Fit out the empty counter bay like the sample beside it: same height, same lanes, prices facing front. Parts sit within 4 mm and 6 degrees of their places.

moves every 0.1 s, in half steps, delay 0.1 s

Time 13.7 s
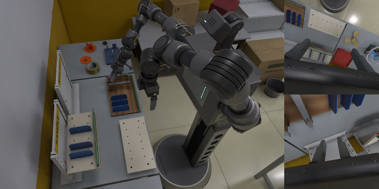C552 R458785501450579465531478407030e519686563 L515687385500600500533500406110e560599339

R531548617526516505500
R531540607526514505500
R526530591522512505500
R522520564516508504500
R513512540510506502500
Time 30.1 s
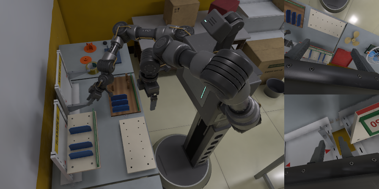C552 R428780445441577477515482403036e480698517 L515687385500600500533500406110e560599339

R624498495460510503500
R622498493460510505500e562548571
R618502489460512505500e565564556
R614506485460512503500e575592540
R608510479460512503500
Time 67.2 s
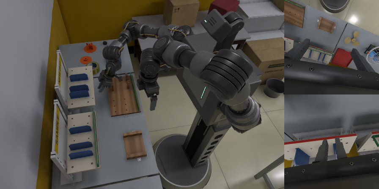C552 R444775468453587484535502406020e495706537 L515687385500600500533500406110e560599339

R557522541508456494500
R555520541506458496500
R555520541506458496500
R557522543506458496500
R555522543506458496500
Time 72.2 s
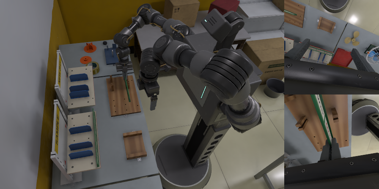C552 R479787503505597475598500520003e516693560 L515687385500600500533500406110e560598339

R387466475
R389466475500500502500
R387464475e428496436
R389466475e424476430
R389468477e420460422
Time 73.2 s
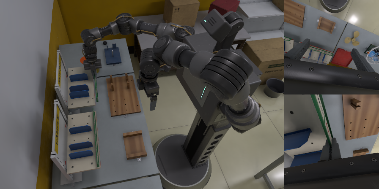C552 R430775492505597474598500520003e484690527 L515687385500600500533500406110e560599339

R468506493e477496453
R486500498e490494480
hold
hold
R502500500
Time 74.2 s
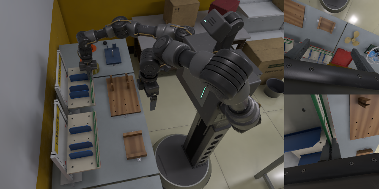C552 R424776491504597475598501520003e479690517 L515687385500600500533500406110e560599339

hold
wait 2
R500500500
R500502500
R500504500
R500508500
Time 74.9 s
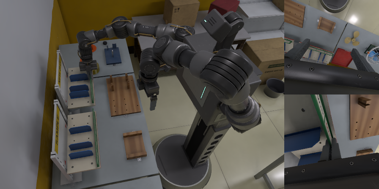C552 R424777491504597475598501520003e479690517 L515687385500600500533500406110e560599339

R500512500
R500512500
R500512500
R500510500
R500508500
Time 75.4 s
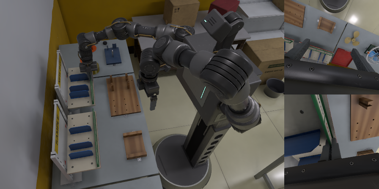C552 R424779491504597475598501520003e479691516 L515687385500600500533500406110e560599339

hold
hold
R500502500500500500517
hold
hold
hold
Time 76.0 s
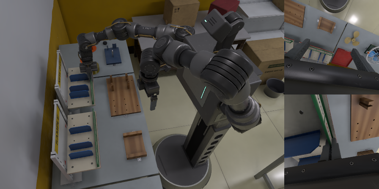C552 R424780491504597474598501520004e479692516 L515687385500600500533500406110e560599339

hold
hold
R502490500
R502468500
R504444500
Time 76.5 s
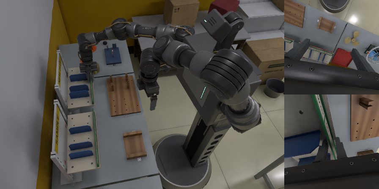C552 R424778491504597475598501520020e479691517 L515687385500600500533500406110e560599339

R512428502e511448538
R530428505e521442558
R562444515e540454585
R588462518e560474599
R601472522
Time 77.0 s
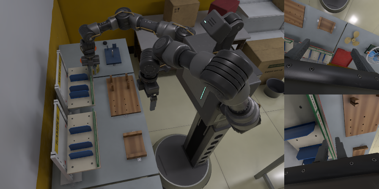C552 R434764493504597475598501520020e486680532 L515687385500600500533500406110e560599339

R597478522
R578482518
R556488511
R530494503
hold
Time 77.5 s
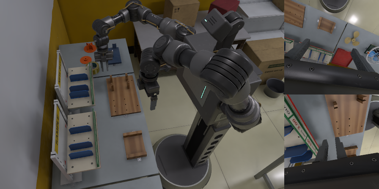C552 R451760497504597475598501520020e498679547 L515687385500600500533500406110e560598339

hold
hold
hold
hold
hold
R500498500
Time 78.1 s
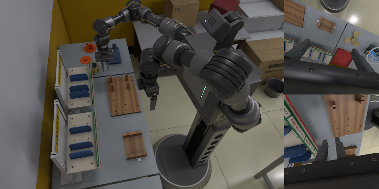C552 R451760497505597474598501520020e498679547 L515687385500600500533500406110e560598339

hold
R500498502
hold
hold
hold
hold
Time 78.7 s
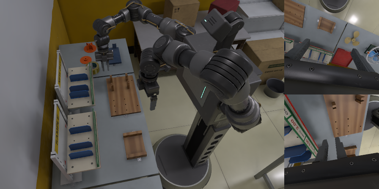C552 R451760497505597474598501520020e498679547 L515687385500600500533500406110e560598339

hold
hold
hold
hold
hold
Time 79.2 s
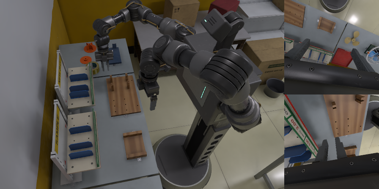C552 R451760497505597474598501520020e498679547 L515687385500600500533500406110e560598339

done
